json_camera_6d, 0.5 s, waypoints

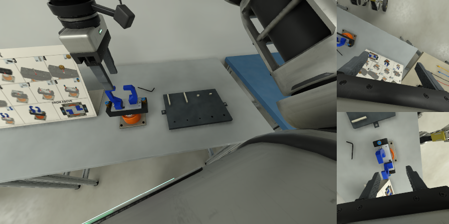R -158 -95 307, 0 58 81, 13 81 -58, 60. L -472 -51 -9, 0 58 81, -92 32 -23, 110. Base. Head -23 54. Camera 458, 0 -58 -81
{"right": {"position": [-0.158, -0.095, 0.307], "rotation": [0.992, -0.105, 0.074, 0.129, 0.808, -0.575], "gripper": 0.060}, "left": {"position": [-0.472, -0.051, -0.009], "rotation": [0.389, 0.749, -0.536, -0.921, 0.316, -0.227], "gripper": 0.110}, "base": [0.000, 0.000, 0.000], "head": [-0.401, 0.950]}

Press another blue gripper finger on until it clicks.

{"right": {"position": [-0.180, -0.070, 0.285], "rotation": [0.992, -0.104, 0.074, 0.128, 0.807, -0.577], "gripper": 0.060}, "left": {"position": [-0.473, -0.051, -0.009], "rotation": [0.389, 0.750, -0.535, -0.921, 0.317, -0.226], "gripper": 0.110}, "base": [0.000, 0.000, 0.000], "head": [-0.398, 0.948]}
